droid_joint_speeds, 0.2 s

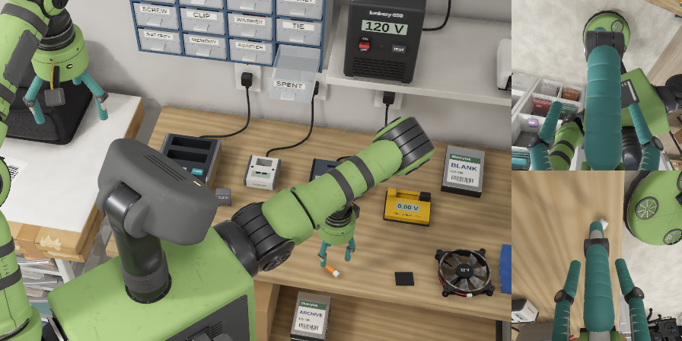R joints 15 104 -77 114 -106 29 -49, 194 -491 72, 0 0 -100, -95 32 0, 55. L joints 154 -5 -109 49 154 -115 58, 347 -38 681, 0 0 -100, 0 -100 0, 102. Torso joints 826. Camera -547 178 1529, 55 -34 -76, -55 -83 -2

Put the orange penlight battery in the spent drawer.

[-0.02, -0.11, -0.03, -0.11, -0.04, -0.04, 0.01, 0.46, 0.00, -0.01, 0.00, -0.01, 0.00, 0.00, 0.00, 0.00, 0.000]
